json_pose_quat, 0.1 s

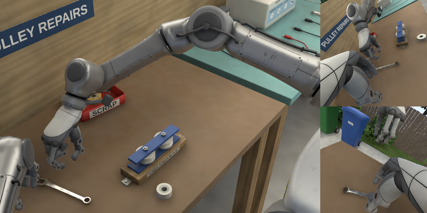R 658 156 100, -14 5 -99, 1 100 5, 13, tips 16 30 122, 18 71 124, 7 47 80, -11 43 71. L 594 319 178, 0 0 -100, -57 82 0, 43, tips 14 -21 134, 26 -80 135, 7 -81 135, -11 -43 71. Base. Camera 10 575 861, 50 -61 -61, -77 -64 1
{"right": {"position": [0.658, 0.156, 0.100], "rotation": [0.069, -0.005, -0.997, -0.026], "gripper": 0.013, "thumb": [0.016, 0.030, 0.122], "index": [0.018, 0.071, 0.124], "middle": [0.007, 0.047, 0.080], "ring": [-0.011, 0.043, 0.071]}, "left": {"position": [0.594, 0.319, 0.178], "rotation": [0.001, 0.300, -0.954, -0.001], "gripper": 0.043, "thumb": [0.014, -0.021, 0.134], "index": [0.026, -0.080, 0.135], "middle": [0.007, -0.081, 0.135], "ring": [-0.011, -0.043, 0.071]}, "base": [0.000, 0.000, 0.000]}

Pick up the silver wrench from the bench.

{"right": {"position": [0.667, 0.178, 0.069], "rotation": [0.067, 0.030, -0.997, -0.025], "thumb": [0.017, 0.031, 0.122]}, "left": {"position": [0.594, 0.320, 0.178], "rotation": [0.001, 0.299, -0.954, 0.000]}}
